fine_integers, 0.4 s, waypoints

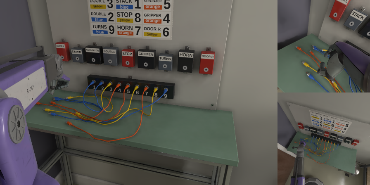R 589 512 912, -11 27 -95, 90 43 1, 6, tips 18 30 104, 18 66 105, 6 36 86, -8 31 78, -18 32 70. Base. Camera -27 -363 1367, 76 49 -42, 54 -84 -1
58879,51233,91197,-15416,-24363,-2520,628,1792,2988,10383,1793,6600,10486,638,3632,8626,-845,3121,7802,-1821,3248,7001,0,0,0

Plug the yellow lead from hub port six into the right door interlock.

56856,55405,82315,-16569,-22374,-2517,709,1792,2983,10384,1817,6579,10478,633,3650,8652,-846,3109,7757,-1793,3249,7081,2,8,1
